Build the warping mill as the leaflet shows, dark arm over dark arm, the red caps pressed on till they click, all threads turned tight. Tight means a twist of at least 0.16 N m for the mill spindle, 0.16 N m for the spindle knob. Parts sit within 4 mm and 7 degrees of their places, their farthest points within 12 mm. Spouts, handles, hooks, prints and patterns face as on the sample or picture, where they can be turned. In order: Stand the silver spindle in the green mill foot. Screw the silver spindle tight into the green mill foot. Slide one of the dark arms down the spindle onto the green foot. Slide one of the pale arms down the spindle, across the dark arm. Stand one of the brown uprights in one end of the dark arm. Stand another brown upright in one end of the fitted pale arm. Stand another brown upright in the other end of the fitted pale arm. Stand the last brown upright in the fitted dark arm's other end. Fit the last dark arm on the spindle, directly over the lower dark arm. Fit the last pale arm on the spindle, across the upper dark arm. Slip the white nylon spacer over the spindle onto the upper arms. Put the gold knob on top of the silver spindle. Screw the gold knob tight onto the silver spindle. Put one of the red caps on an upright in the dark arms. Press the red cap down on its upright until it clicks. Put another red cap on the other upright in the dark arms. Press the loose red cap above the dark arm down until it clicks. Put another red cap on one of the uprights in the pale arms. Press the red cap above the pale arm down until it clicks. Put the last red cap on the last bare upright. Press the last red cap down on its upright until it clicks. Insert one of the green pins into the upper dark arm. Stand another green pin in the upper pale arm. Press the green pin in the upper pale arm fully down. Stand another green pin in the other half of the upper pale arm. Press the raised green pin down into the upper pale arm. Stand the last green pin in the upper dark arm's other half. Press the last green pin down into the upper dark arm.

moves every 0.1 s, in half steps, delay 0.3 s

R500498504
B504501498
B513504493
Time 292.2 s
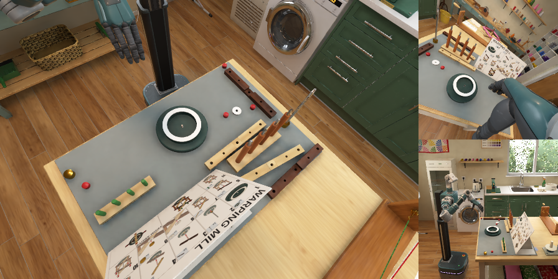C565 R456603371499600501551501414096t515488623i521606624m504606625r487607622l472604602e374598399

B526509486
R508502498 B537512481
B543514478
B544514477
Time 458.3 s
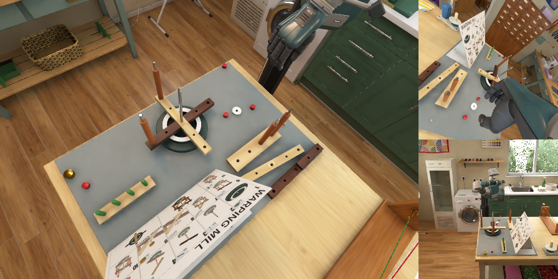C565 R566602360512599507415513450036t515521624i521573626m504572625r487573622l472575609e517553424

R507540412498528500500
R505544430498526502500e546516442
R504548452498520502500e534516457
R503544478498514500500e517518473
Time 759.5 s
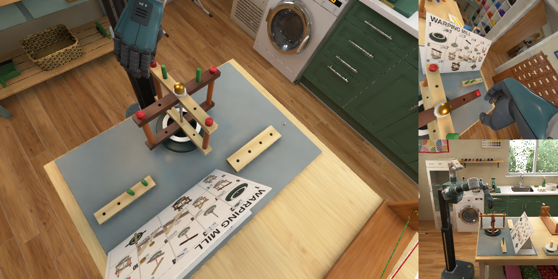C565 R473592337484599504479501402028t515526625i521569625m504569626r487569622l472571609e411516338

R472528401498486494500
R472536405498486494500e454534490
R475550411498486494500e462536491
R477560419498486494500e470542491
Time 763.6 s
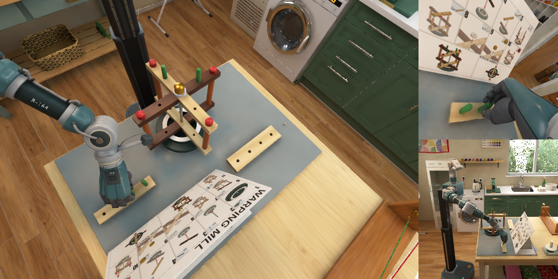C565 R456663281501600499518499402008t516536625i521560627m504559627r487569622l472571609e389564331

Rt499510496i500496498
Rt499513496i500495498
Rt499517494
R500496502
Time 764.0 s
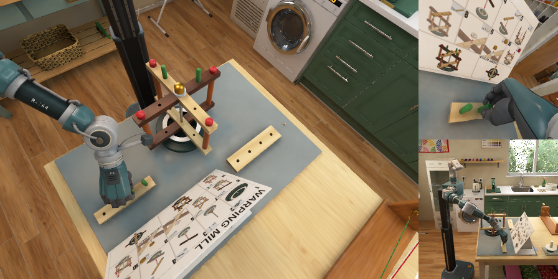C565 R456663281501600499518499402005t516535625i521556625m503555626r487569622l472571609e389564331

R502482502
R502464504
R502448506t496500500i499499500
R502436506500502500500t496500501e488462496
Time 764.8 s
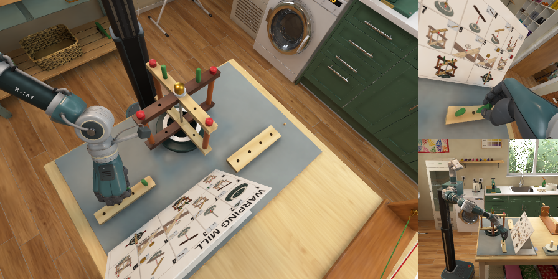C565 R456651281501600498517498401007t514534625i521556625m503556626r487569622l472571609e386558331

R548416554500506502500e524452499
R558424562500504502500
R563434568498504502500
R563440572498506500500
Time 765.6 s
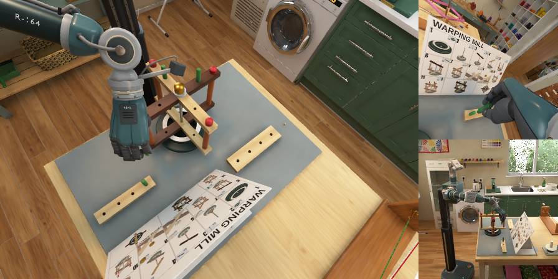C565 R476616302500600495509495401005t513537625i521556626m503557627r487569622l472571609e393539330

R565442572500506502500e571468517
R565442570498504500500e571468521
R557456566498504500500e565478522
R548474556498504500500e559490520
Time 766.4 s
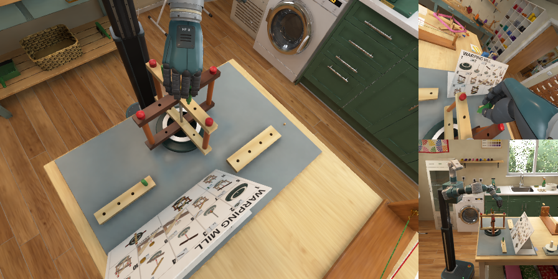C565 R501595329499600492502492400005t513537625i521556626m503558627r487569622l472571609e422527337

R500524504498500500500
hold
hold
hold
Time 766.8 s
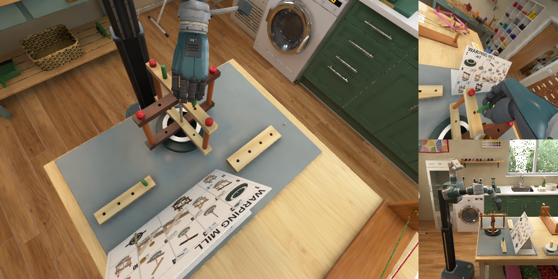C565 R503604331498600493501493400005t513537625i521556626m503558627r487569622l472571609e427531338

hold
R500502502502500496500
R500502502506502494500
R500506502506502492500
R500508500506500492500
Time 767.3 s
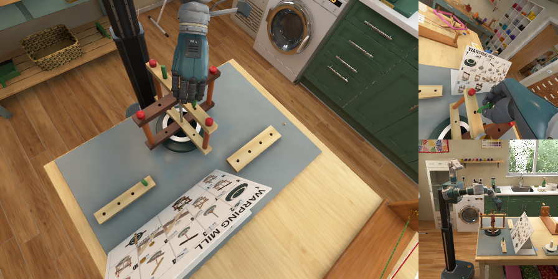C565 R503604332498600492501492400005t513537625i521556626m503558627r487569622l472571609e428532338

hold
R500500502500500498500
hold
hold
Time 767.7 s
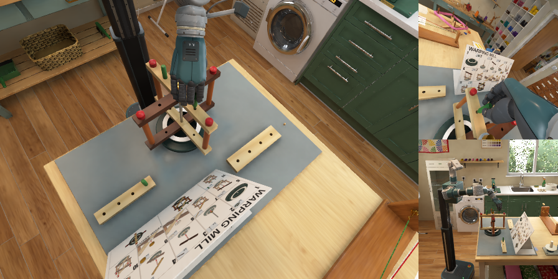C565 R503605331504600496500496400005t513537625i521556626m503558627r487569622l472571609e425533336

R502500504
R502502504
hold
R502504502
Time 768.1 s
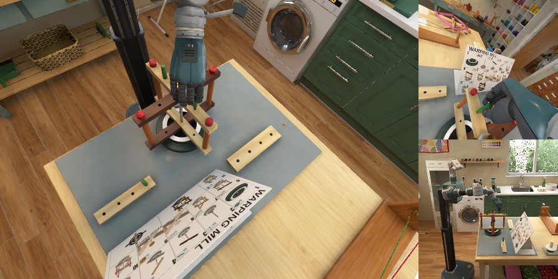C565 R503605331505600496500496400005t513537625i521556626m503558627r487569622l472571609e424534336

R502504502
R500506504
R500508504
R500510504
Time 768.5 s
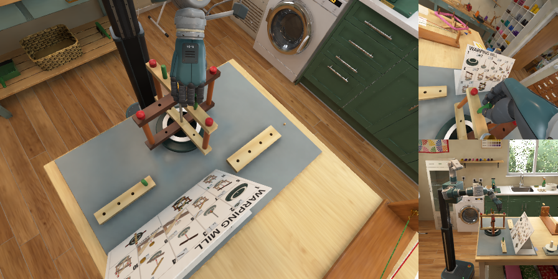C565 R504606331505600496500496400005t513537625i521556626m503558627r487569622l472571609e425534336

R502510504
R502512504
R500512504t498502498
R500512504t498503497i499499499
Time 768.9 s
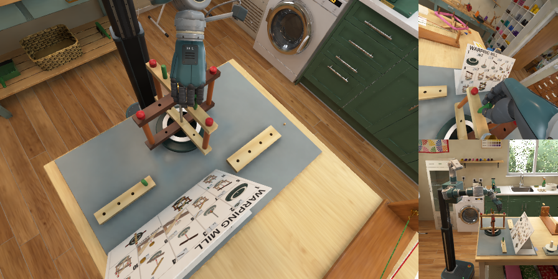C565 R503607331505600496500496400005t513537625i521556626m503558627r487569622l472571609e425535336

Ri499501499
Rt499508497
R500506504t500512497
Rt501516496i500500501
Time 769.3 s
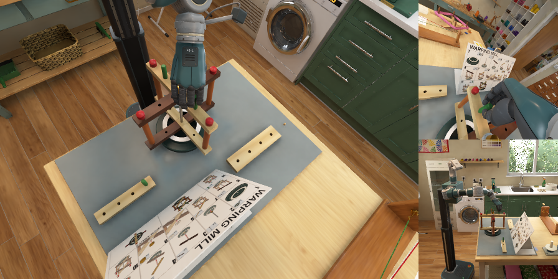C565 R504609331505600496499496400006t512535624i521555625m503556626r487569622l472571609e425536336

Rt501512497m501495498
Rt500502499i500499500m500497499
R502502504t499496500i500499499m500498499r500501500l500501500
R502490504t499496500i500500499m500499499r500502500l500502500
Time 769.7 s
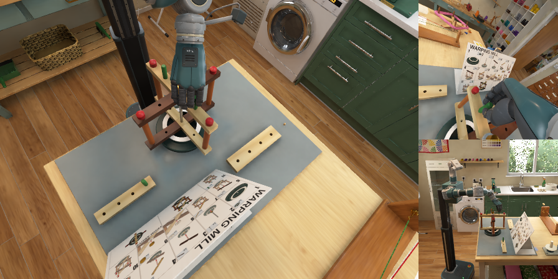C565 R503609331505600496499496400005t513538624i521558626m503558627r487569622l472571609e425536336

R500472504t499496500i500502499m500501499r500503500l500503500
R500458506t500497500i500503500m500502500r500503500l500503500e496474504
R500458508500500502500t500494500i500506500m500507500r500505500l500505500e498472506
R500472510500500508500t502492500i500508500m501510499r500507500l500507500
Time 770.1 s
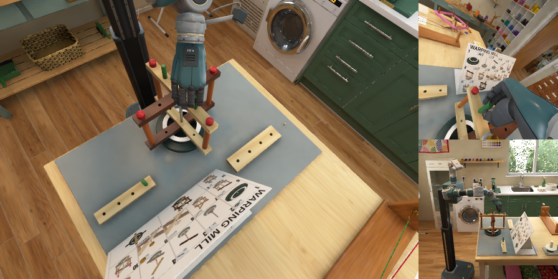C565 R504607331505600496500496400009t512534624i521558625m503558626r487570622l472572609e425536336

R500488512503500516500t502495500i500507500r500504500l500504500
R501498514503500518500r501500500l501500500
R499500516503500518500t501499500r500497500l501496500
R497500516505500520500r500496500l500496500
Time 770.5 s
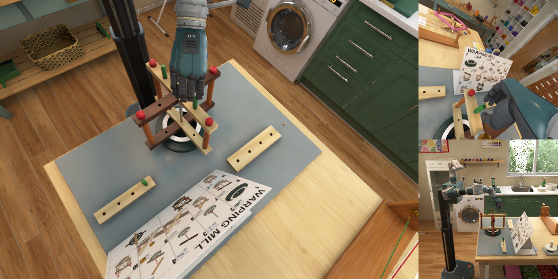C565 R503600332501600496500496400024t513527624i521565625m503566625r487577622l472579609e425531337

R499502516505500520500r500496500l500495500
R499506514503500516500r500495500l500496500
R498512510500500510500r500496500l500496500
R500518506500500506500
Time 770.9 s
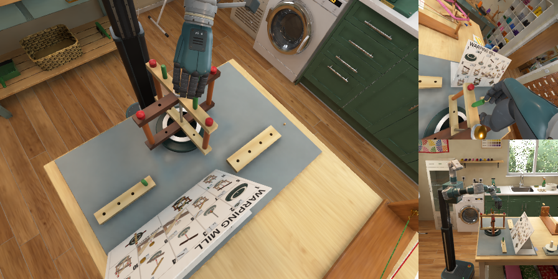C565 R502600335486599500500500400028t514526624i521568625m504569625r488574622l472575609e430530339

R500524504
R498530502
R498532500i501503501
R498526502i501505502
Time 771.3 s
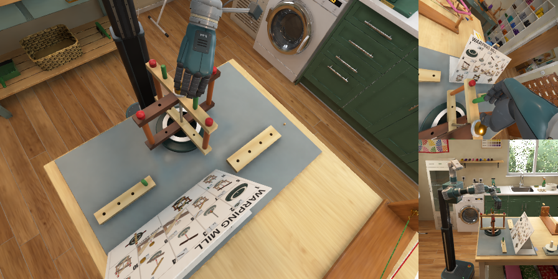C565 R502603336480598500500500400027t514525624i521566625m504569625r488569622l472571609e434531341

Ri501508503
Ri501510503
Ri501512504
R498524506i502513504
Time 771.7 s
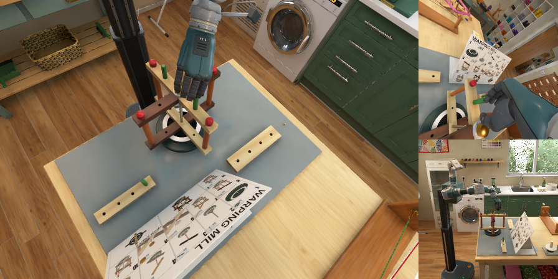C565 R502604336481598499500499400025t514525624i520562623m504569625r488569622l472571609e435533341

Ri502514504
Ri502514504
R498526504i502514504
Ri502514503
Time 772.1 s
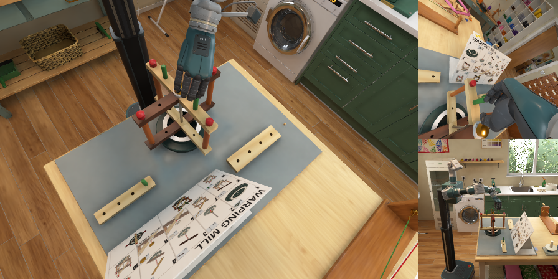C565 R502604336481598499500498400026t514525624i521563624m504569625r488569622l472571609e435533341

Ri502514503
R498518502i502515503
R498504502e498494500
R500486500
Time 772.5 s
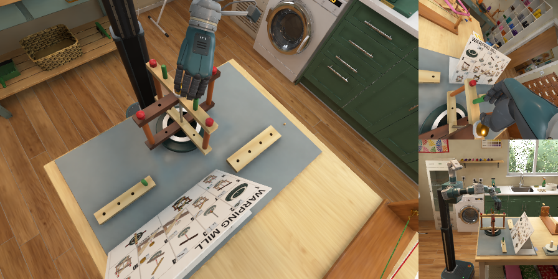C565 R502604336481598498500498400027t514525624i521566625m504569625r488569622l472571609e435533341

R500466500
R496440500502498500500i499494498
R490424500500494498500i498489498
R482434489500488498500i499490498
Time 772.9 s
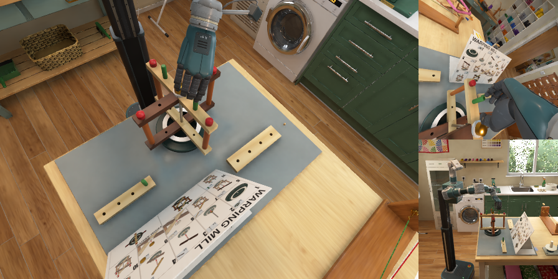C565 R502602336479598500500500400034t514525624i523580628m504569625r488569622l472571609e434531341

R473460473500482498500e447474486
R466494457500474496500e431492477
R458526446500466494500e415512469
R452550442502462494500
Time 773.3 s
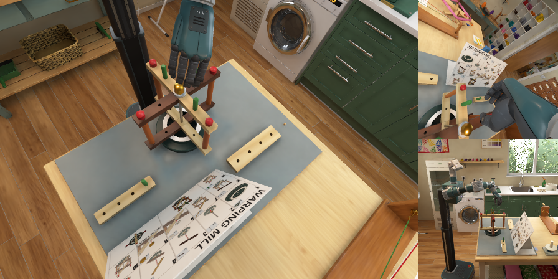C565 R499588334481598499507500400029t514525624i521570626m504569625r488569622l472571609e429524340

R450562442502462492500
R452566444502464492500
R454566444502464494500
R454568444502462494500e414544491
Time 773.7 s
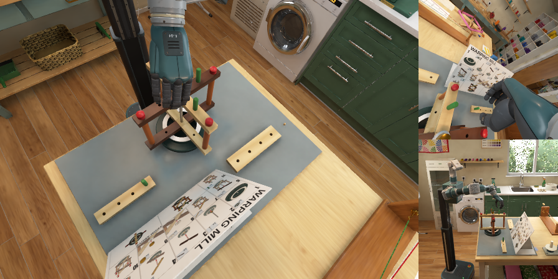C565 R490595321486599496532500405029t514525624i521569626m504569625r488569622l472571609e411525335

R454568444502462494500e420542497
R454568442502464494500e428538503
R454570442504464494500
R458572448504462494500
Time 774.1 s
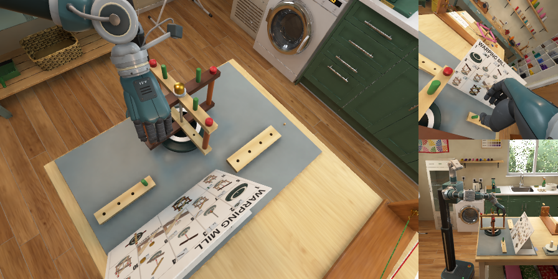C565 R480610308492600494557500418029t514525624i521569626m504569625r488569622l472571609e391535331

R462578453504462496500
R471584463504464496500
R479586473504466496500e510536496
R485584481504470496500
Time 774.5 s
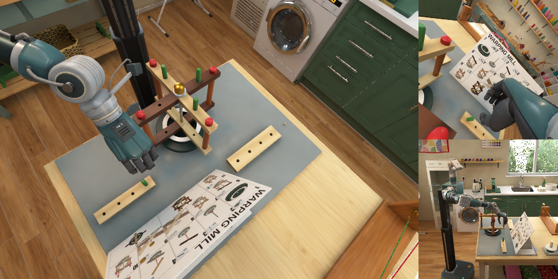C565 R470626296498600496578499437029t514525624i521569626m504569625r488569622l472571609e378544332

R491582486502474496500
R494574496502478498500
R498554502500486498500
R500530504500492498500
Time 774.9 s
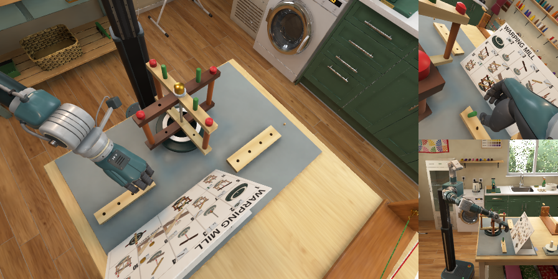C565 R466645289501600500590499457029t514525624i521569626m504569625r488569622l472571609e379553331

hold
hold
R502498504
hold
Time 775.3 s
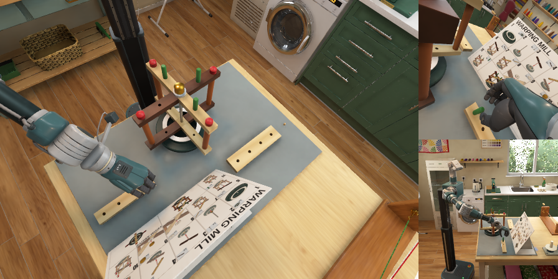C565 R465655289503600501594498465029t514525624i521569626m504569625r488569622l472571609e380566333

R502504504498500502500
R500516504
R500524504
R500526506
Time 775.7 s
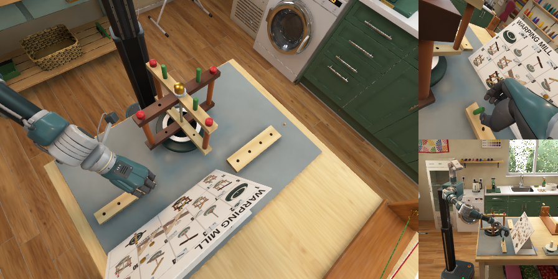C565 R465655289503600501594498465029t514525624i521569626m504569625r488569622l472571609e380566333

R500522504
R500518504e512512502
R500512504e512508500
R502504502e508508500
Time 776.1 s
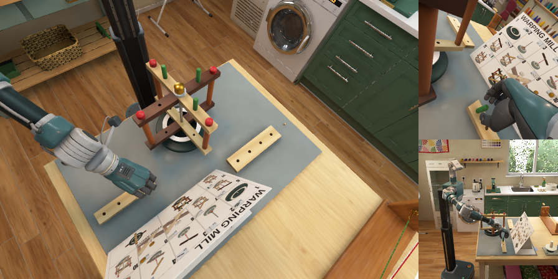C565 R465660289502600500594498465029t514525624i521569626m504569625r488569622l472571609e381569333

Re502508502
hold
hold
Rt502511500i500495500m500494501
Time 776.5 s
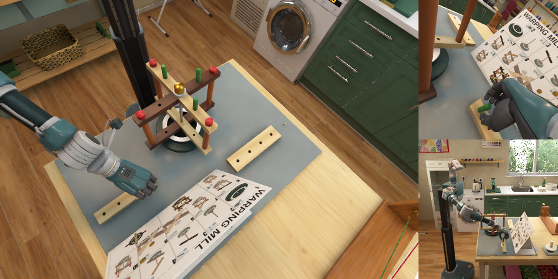C565 R465663289502600500594498465029t514525624i521569626m504569625r488569622l472571609e383570333

Rt501511501
Rt501511500i500495500m500494501
Ri500495500m500493500
Ri500495500m500493499
Ri500495500
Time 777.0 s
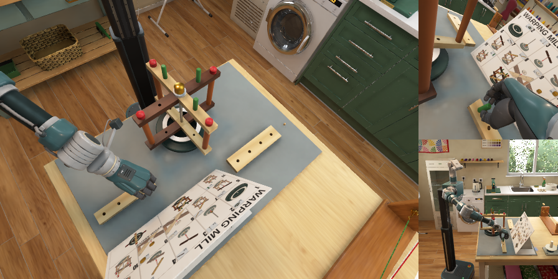C565 R465663289502600500594498465017t515532624i521565626m504564626r488569622l472571609e383570333

Ri500495500m501493498
Rt500504499m501492497
Rt500507498i499494499m501491497
Rt499511497i499493498
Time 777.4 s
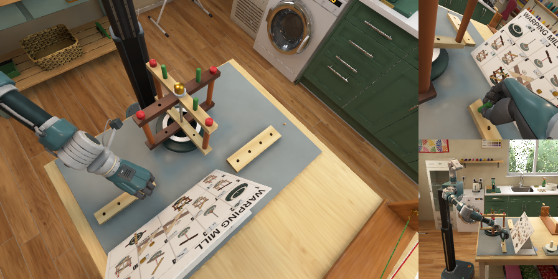C565 R465663289502600500594498465008t516537625i521560626m504558626r488569622l472571609e383570333

Rt499514496i499492498m500492497
Rt499517495i499492497m500493496
R500496506
R500482506
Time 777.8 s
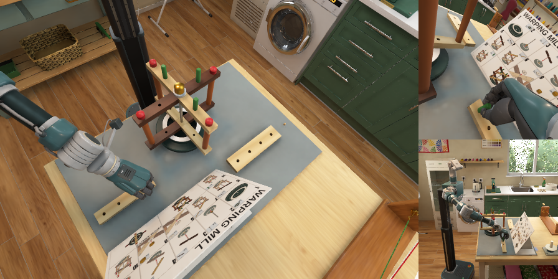C565 R465663289502600500594498465005t516535625i521556626m504555626r488569622l472571609e383570333

R502464504
R502448502
R500438504500502500500
R502418504
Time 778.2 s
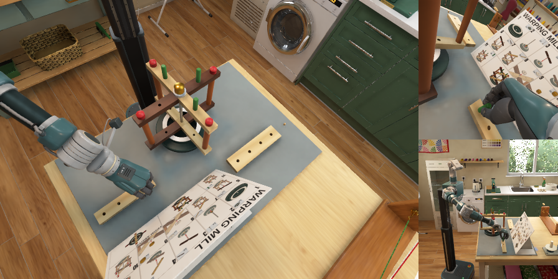C565 R465662289502600500594498465004t516536625i521556626m504555626r488569622l472571609e382569333

R502400506498504500500e478436497
R504390510498506498500e478428499
R505390518500506498500e474434505
R509392530500504498500e478438507
